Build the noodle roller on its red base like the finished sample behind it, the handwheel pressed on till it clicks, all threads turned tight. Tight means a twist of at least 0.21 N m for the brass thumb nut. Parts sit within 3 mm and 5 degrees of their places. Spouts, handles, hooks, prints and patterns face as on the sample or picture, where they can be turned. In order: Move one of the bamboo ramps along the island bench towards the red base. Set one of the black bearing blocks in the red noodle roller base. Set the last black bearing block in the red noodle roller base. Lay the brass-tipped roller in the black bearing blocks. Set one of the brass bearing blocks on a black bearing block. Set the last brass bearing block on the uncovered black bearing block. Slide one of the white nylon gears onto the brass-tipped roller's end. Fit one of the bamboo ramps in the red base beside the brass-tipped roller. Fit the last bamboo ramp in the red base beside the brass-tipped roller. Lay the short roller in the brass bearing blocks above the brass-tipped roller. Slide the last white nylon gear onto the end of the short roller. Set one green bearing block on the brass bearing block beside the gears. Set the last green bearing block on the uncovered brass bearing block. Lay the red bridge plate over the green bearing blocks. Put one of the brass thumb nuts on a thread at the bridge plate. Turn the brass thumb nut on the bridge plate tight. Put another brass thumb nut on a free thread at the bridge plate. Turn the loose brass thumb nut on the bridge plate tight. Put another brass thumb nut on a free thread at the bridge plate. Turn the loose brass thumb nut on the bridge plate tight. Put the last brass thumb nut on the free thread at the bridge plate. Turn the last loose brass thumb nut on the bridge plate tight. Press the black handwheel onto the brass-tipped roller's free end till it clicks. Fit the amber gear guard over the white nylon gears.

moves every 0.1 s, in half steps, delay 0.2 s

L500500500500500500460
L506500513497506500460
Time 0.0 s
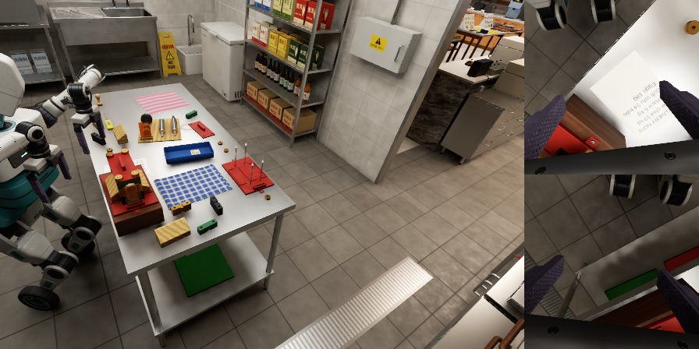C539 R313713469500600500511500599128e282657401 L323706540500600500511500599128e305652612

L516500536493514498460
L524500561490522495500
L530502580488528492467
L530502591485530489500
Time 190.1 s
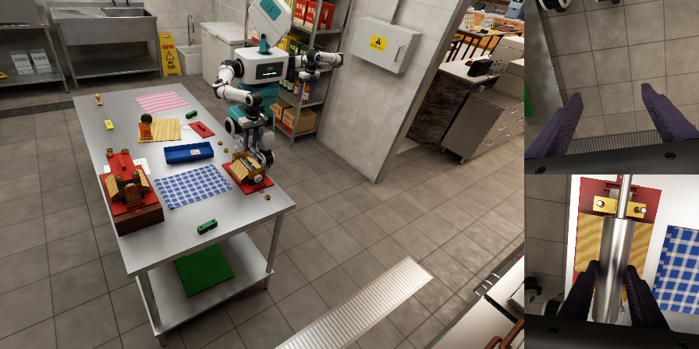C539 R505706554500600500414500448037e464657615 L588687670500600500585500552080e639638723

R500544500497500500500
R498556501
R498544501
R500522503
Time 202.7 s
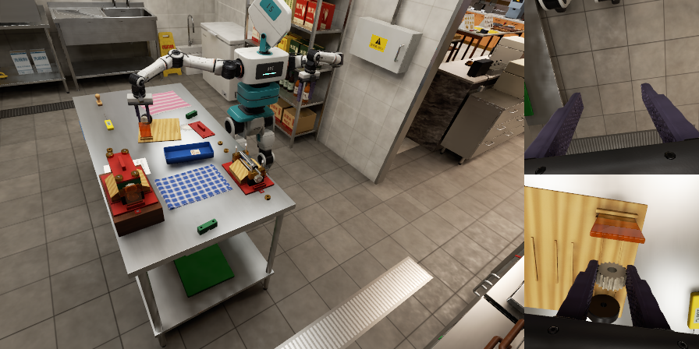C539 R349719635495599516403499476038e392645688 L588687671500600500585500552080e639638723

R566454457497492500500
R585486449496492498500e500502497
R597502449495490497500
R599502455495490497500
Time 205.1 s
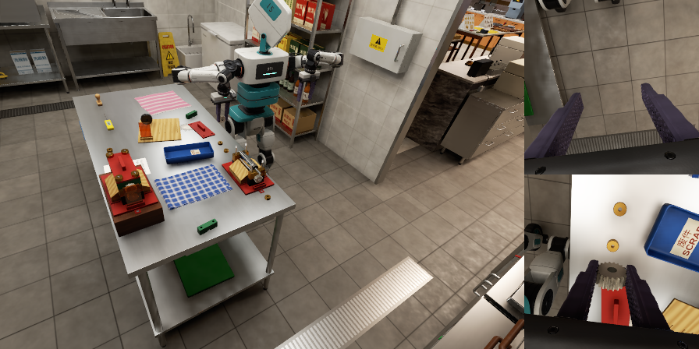C539 R465706620496599512414503449037e404657648 L588687670500600500585500552080e639638723

R502500499500498500500
hold
hold
hold
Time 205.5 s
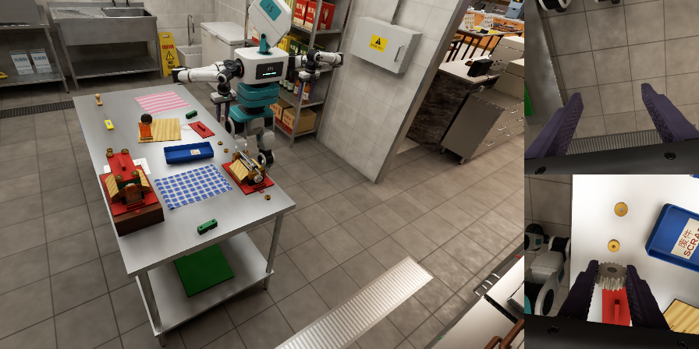C539 R465706620496599512414503448037e404657648 L588687671500600500585500552080e639638723

B505500500
B513500500
B522500500
B531500500
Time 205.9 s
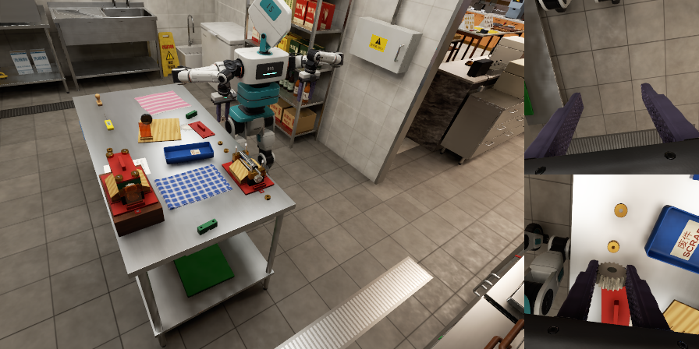C539 R466706619496599512414503448037e405657646 L589687669500600500585500552080e641638720

B540500501
B547500501
B553500501
B558500500
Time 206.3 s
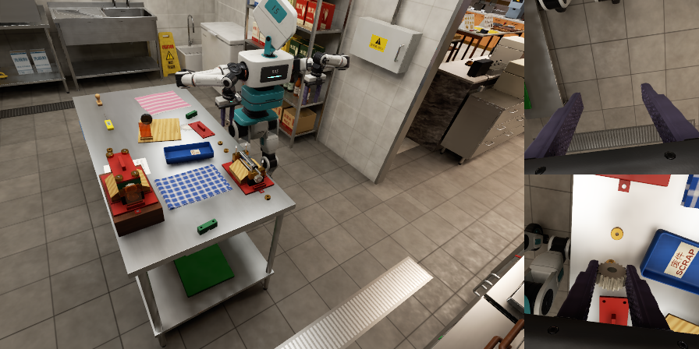C539 R475706604496599512415503448037e414657632 L598687654500600500585500552080e649638706

R500500500 B562500500
B565500501
B567500501
B568500501
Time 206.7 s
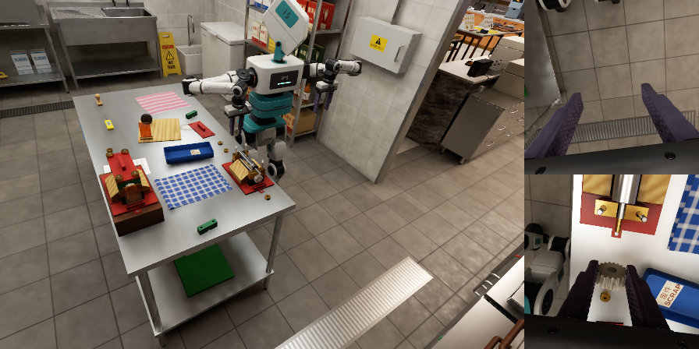C539 R489706580496599512415503448037e428657608 L612687631500600500585500552080e663638683

B567500501
B565500501
B562500500
B557500500
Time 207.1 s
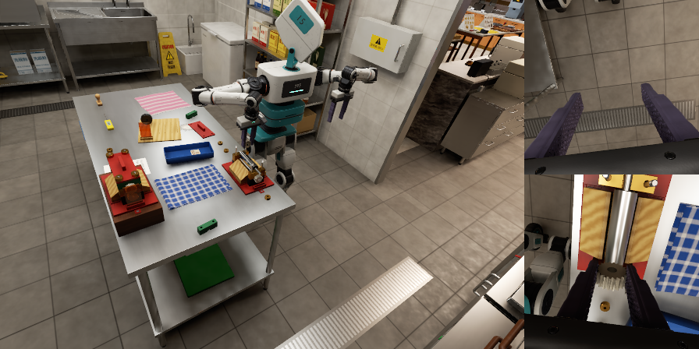C539 R503706558496599512415503448037e440657588 L626687609500600500585500553080e675638664

B551500501
B545500501
B538500500
B529500500
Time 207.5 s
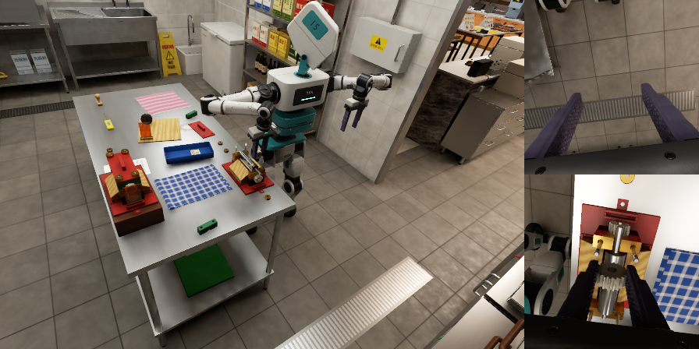C539 R518706534496599512415503448037e457657562 L640687586500600500585500553080e691638638

B520500500
B511500500
hold
hold
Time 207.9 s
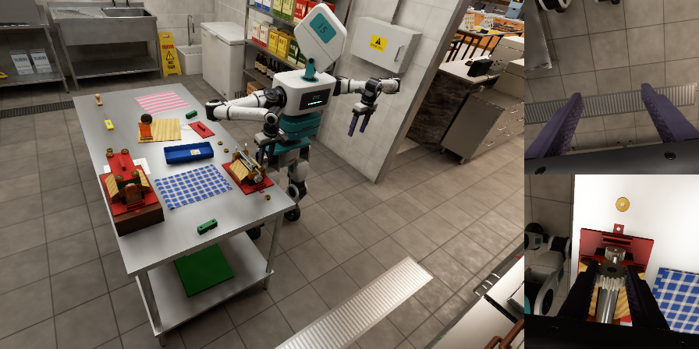C539 R523706526496599512415503448037e462657554 L645687577499600500585500553080e696638630

R497522497501500504500 B500500500
R498550491504502507500
R501574489504502507500
R499584493501500504500
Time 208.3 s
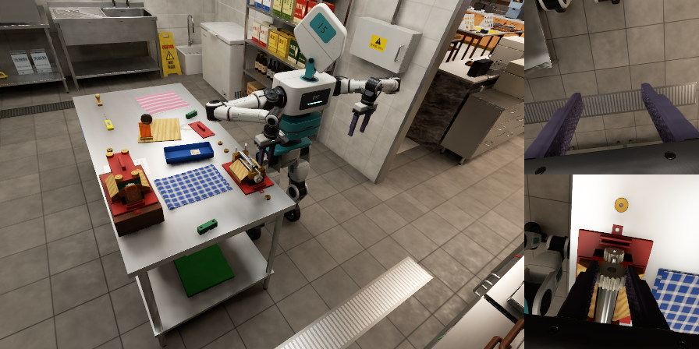C539 R522711525493599514414502448037e463658552 L645687577500600500585500553080e696638630

R499574498
R499554498
R500530500
hold
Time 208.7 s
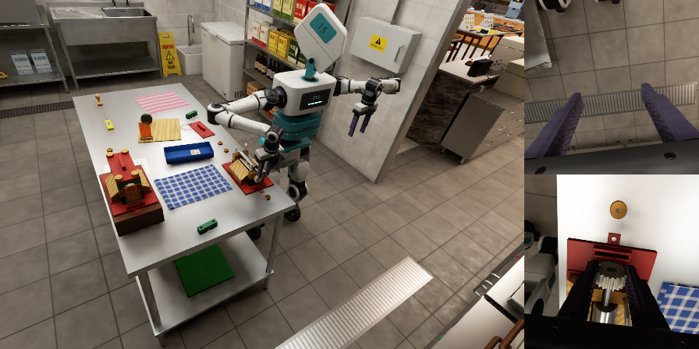C539 R522726524491598515414500448037e463660552 L645687577500600500585500553080e696638630

hold
hold
hold
hold
R498500501
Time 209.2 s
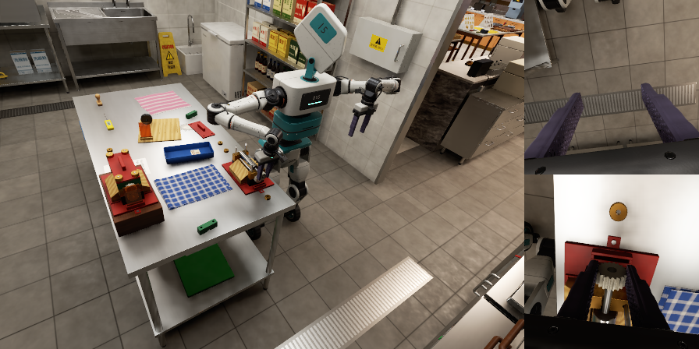C539 R522728524492599514414500448037e463660552 L645687577500600500585500553080e696638630

R495500507501502502500
R494500511
R492498509
R494498508
R495500510
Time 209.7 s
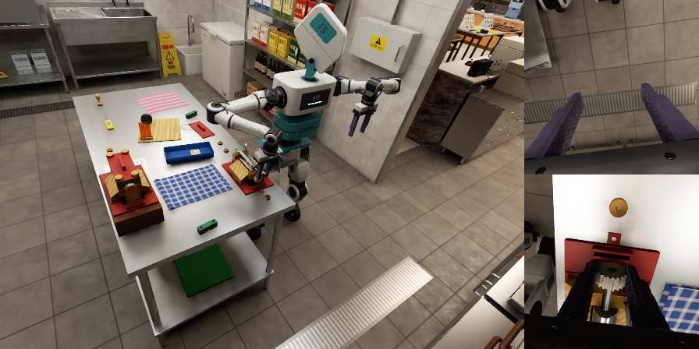C539 R521728526491598515414500449037e462659553 L645687577500600500585500553080e696638630

R495500510
R495500510
R495500510
R494500511
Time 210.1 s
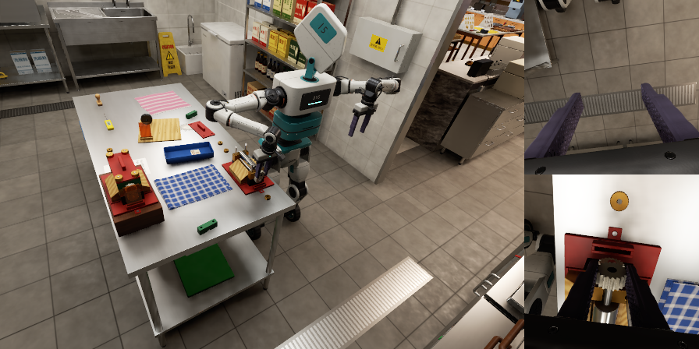C539 R520728528491598515414500449037e461657555 L645687577500600500585500553080e696638630

R492500509
R494500508
hold
hold
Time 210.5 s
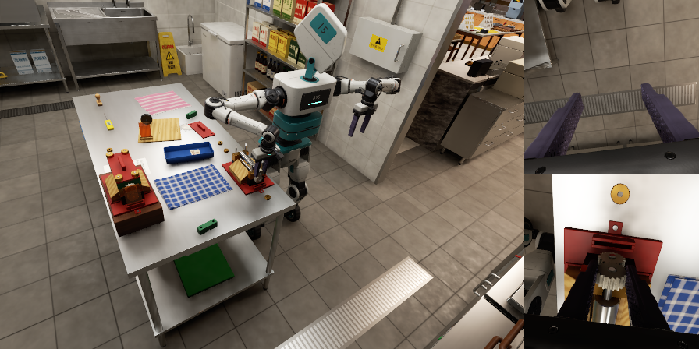C539 R519728530491598515414500449037e460656557 L645687577500600500585500553080e696638630

hold
R500500500500500500513
hold
hold
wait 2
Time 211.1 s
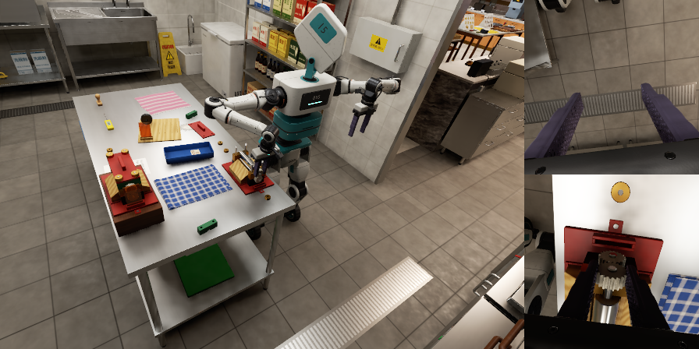C539 R518728530491598515414500449047e459655557 L645687577500600500585500553080e696638630

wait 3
R500474500
R499446498500500500540
R495424494500500500540
R488416484499500498540
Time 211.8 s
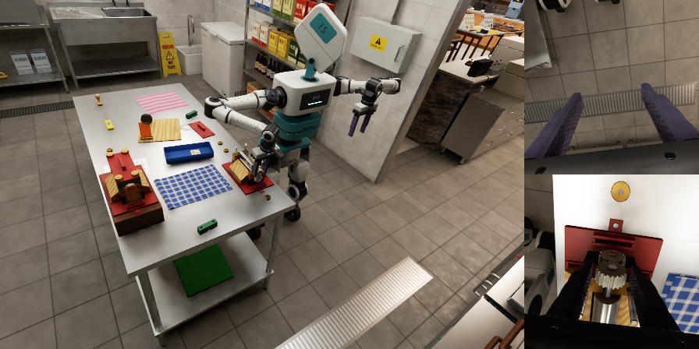C539 R518726530491598515414500449050e459655557 L645687577500600500585500553080e696638630

R470440457495498497540
R450470432490498495540
R441492418489498494540
R437502417488496495500
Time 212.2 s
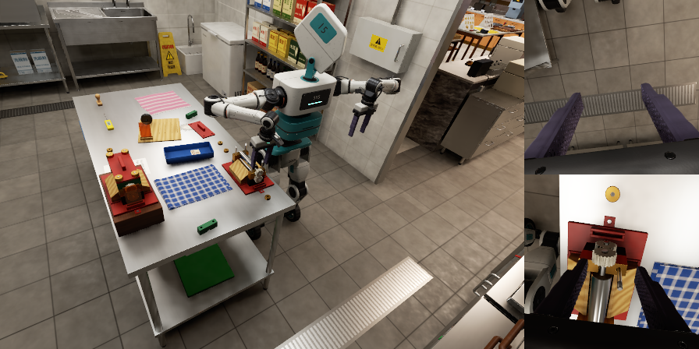C539 R514710524493599512414500448086e458653560 L645687577500600500585500553080e696638630

R436506418486496493500
R434510416485496492500
R434514419485496492500e497502505
R433518421486496493500
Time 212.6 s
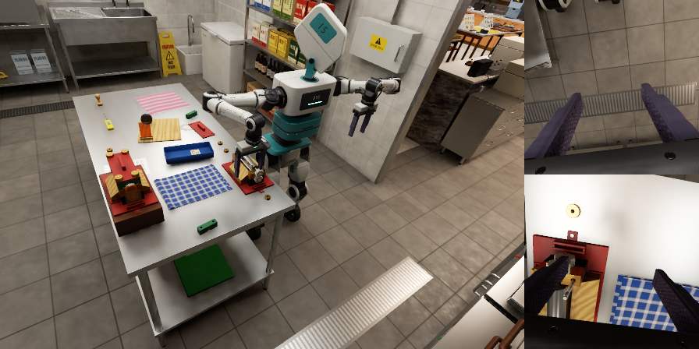C539 R500710505499600503416501446116e456650564 L645687577500600500585500553080e696638630

R434524422485496492500
R434530425485496492500
R434534428485496492500
R435540429485496492500
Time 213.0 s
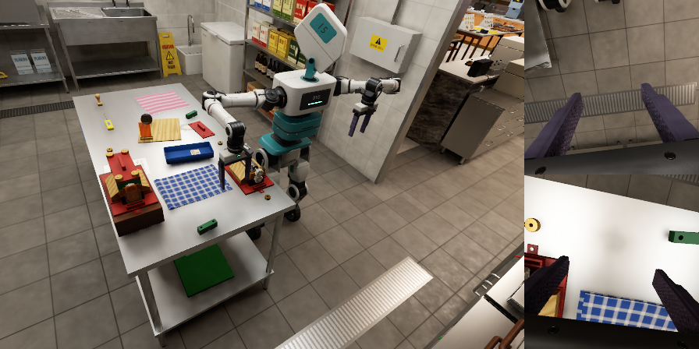C539 R487713490505600494417501444116e456651564 L645687577500600500585500553080e696638630

R438548432485496492500
R439552434484496490500
R443558435484496490500
R447560440485496492500
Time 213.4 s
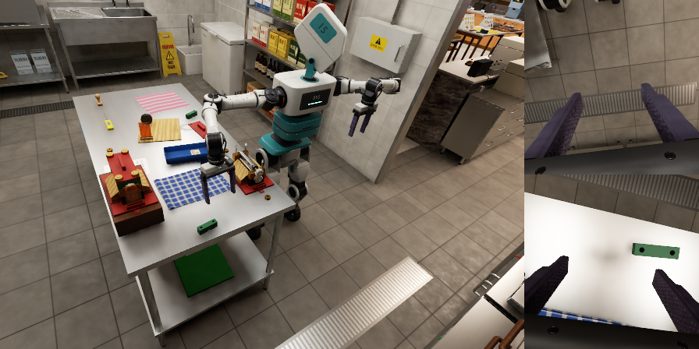C539 R473721475512598485419501441116e458654560 L645687577500600500585500553080e696638630

R456552450488496495500
R468540464492498497500
R484524482494500500500
R496508493497500500500
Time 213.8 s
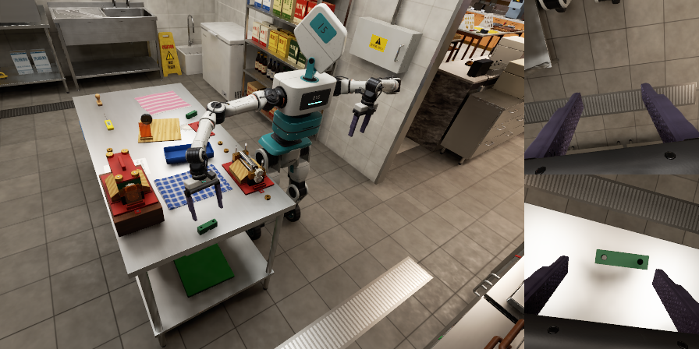C539 R461734461520595475421501439116e464662550 L645687577500600500585500553080e696638630

hold
R500500500
R500504500
R503516497
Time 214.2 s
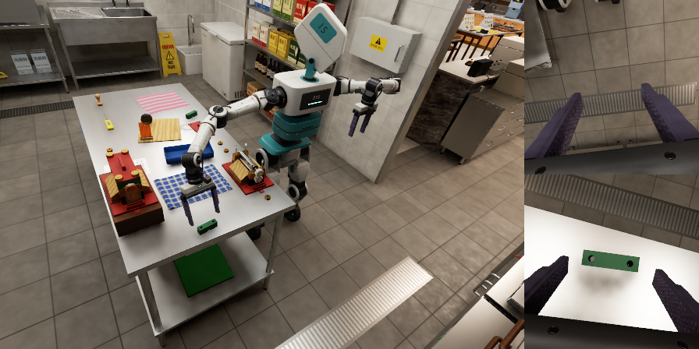C539 R460736460521594473421500438116e465663550 L645687577500600500585500553080e696638630

R507530496498500501500
R509540492
R509542489
R509536489
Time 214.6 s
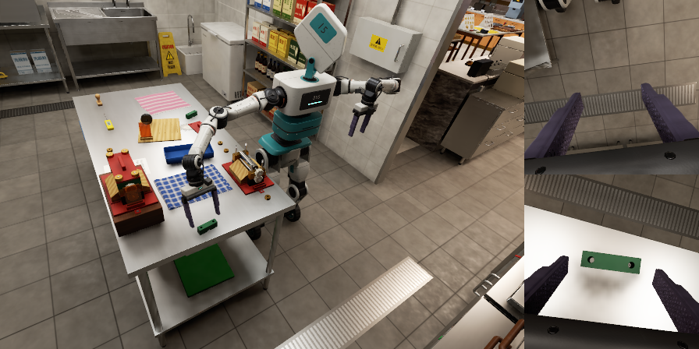C539 R460741459521594473421499438116e466664549 L645687577500600500585500553080e696638630

R506524492
R503512497
hold
R500500500
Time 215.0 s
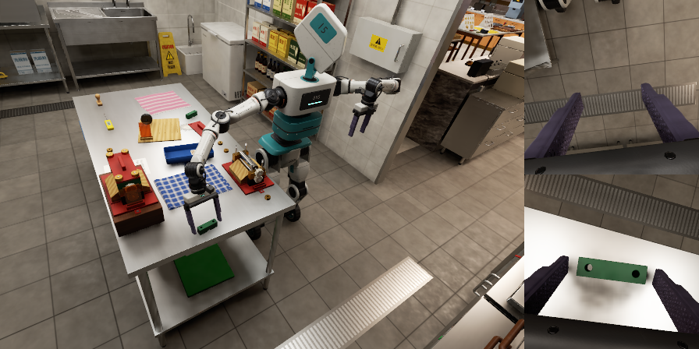C539 R462747457521594473421499438116e468668546 L645687577500600500585500553080e696638630

R500500500500500500460
R500500500500500500460
R500500500500500500460
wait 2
R500500500500500500460
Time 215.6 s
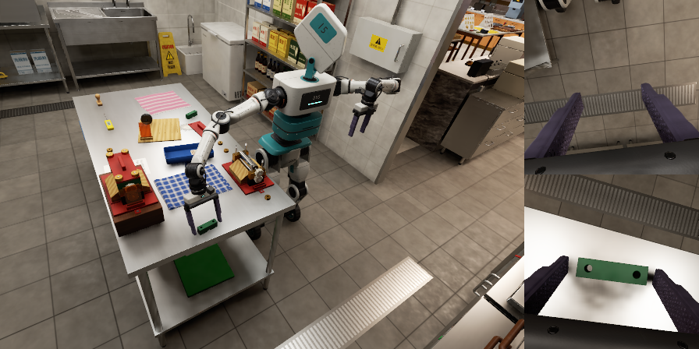C539 R462748457520594473421499438105e468668546 L645687577500600500585500553080e696638630

R500500500500500500490
R500500500500500500490
R500500500500500500490
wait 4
R507474502
R518446505
R540424515499502498500
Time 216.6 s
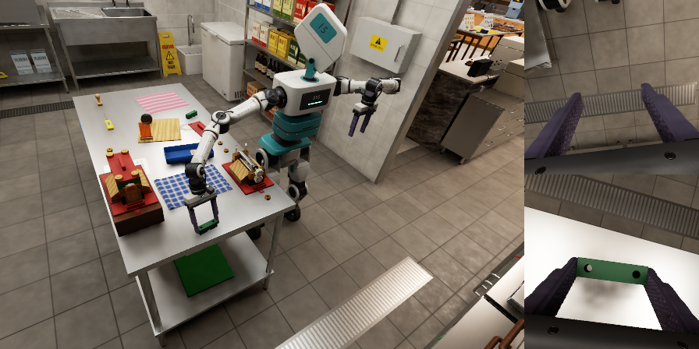C539 R462748457520594473421499438088e468668546 L645687577500600500585500553080e696638630

R564416524
R573420529499502496500
R577424530499504496500
R582428529500504497500
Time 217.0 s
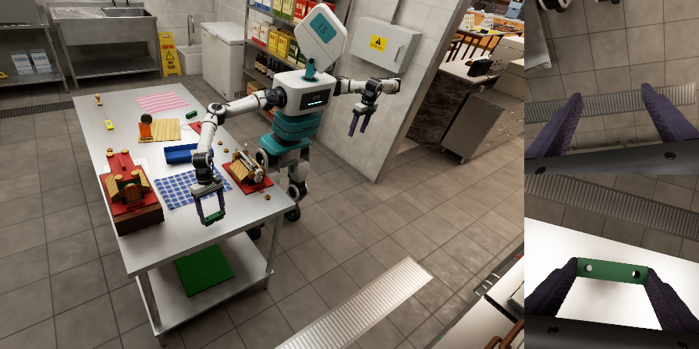C539 R473732461520594472421499439088e460657556 L645687577500600500585500553080e696638630

R586432531500502497500
R587440532500502494500
R589446534500504494500
R596452536499504496500e499506498
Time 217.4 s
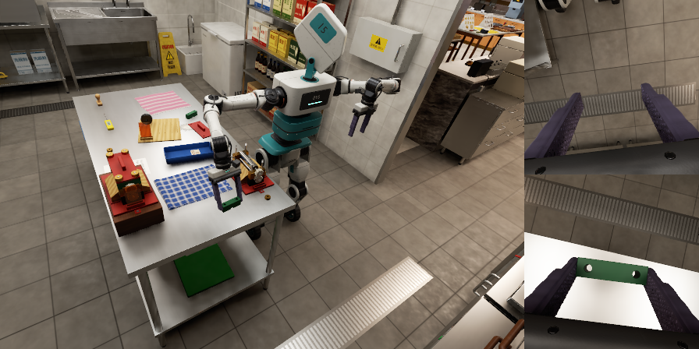C539 R488719467521594472419500441088e458653560 L645687577500600500585500553080e696638630

R598460536500504497500
R600470537500504497500
R601480539499504496500
R602486538499504496500
